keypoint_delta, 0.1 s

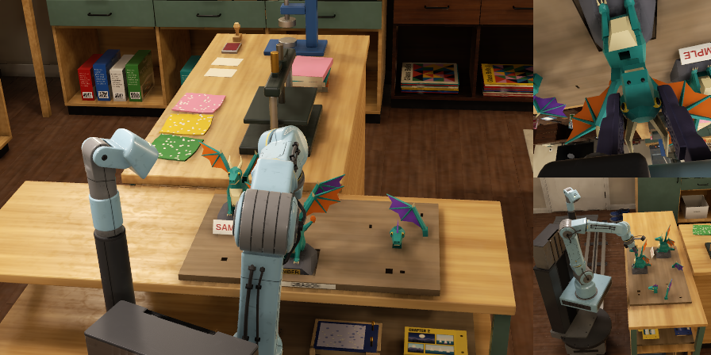R 15 900 1570, 7 91 41, -98 0 17, 32. Base. Camera 1073, -2 47 88, 100 4 0

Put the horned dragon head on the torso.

R508507501470501506531501495 B500500500
